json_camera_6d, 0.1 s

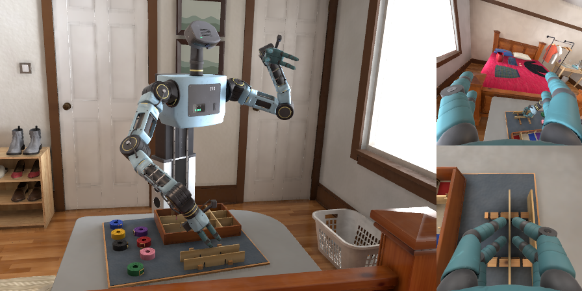R -19 336 1371, 52 76 38, 32 24 -92, 8, tips 19 -12 131, 19 12 131, -19 13 131, -19 -12 131. L 260 -360 1608, 12 36 -92, -96 -21 -20, 112, tips 19 66 131, 19 -66 131, -19 -66 131, -19 66 131. Base. Camera 739, 4 -97 -24
{"right": {"position": [-0.019, 0.336, 1.371], "rotation": [0.791, -0.599, 0.121, 0.322, 0.239, -0.916], "gripper": 0.008, "thumb": [0.019, -0.012, 0.131], "index": [0.019, 0.012, 0.131], "middle": [-0.019, 0.013, 0.131], "ring": [-0.019, -0.012, 0.131]}, "left": {"position": [0.260, -0.360, 1.608], "rotation": [0.264, -0.908, -0.325, -0.957, -0.206, -0.203], "gripper": 0.112, "thumb": [0.019, 0.066, 0.131], "index": [0.019, -0.066, 0.131], "middle": [-0.019, -0.066, 0.131], "ring": [-0.019, 0.066, 0.131]}, "base": [0.000, 0.000, 0.000]}

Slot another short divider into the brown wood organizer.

{"right": {"position": [-0.020, 0.348, 1.374], "rotation": [0.791, -0.599, 0.121, 0.321, 0.239, -0.916], "gripper": 0.008, "thumb": [0.019, -0.012, 0.131], "index": [0.019, 0.012, 0.131], "middle": [-0.019, 0.012, 0.131], "ring": [-0.019, -0.012, 0.131]}, "left": {"position": [0.260, -0.360, 1.608], "rotation": [0.264, -0.908, -0.324, -0.957, -0.206, -0.202], "gripper": 0.112, "thumb": [0.019, 0.066, 0.131], "index": [0.019, -0.066, 0.131], "middle": [-0.019, -0.066, 0.131], "ring": [-0.019, 0.066, 0.131]}, "base": [0.000, 0.000, 0.000]}
